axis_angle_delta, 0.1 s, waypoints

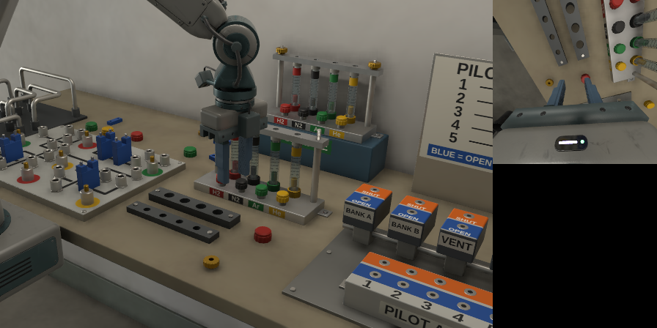R 350 -369 978, 1 0 -100, 98 -22 1, 37. Base. Camera -357 -849 1369, 77 49 -40, 55 -83 3

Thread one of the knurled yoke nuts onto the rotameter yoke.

position: -6.8 -1.7 -3.7; rotation: -0.03 0.04 -1.00 6.6
base: 0.0 0.0 0.0
